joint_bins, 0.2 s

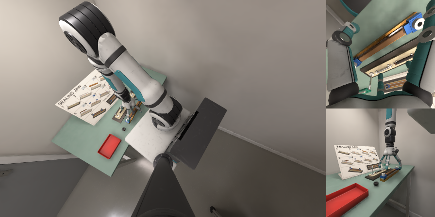R joints -3 38 137 -1 5 -7, 383 18 77, 0 0 -100, 98 19 0, 151, tips 0 -81 147, 113 -37 129, 49 68 147, -50 68 147, -113 -37 129. Torso joints 857. Base. Camera -25 141 927, 21 -29 -93, -81 -59 0

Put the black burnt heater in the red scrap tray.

120 129 115 129 140 135 216 128 131 128 128 128 128 125 124 127 131 123 127 128 128 128 128 128 128 128
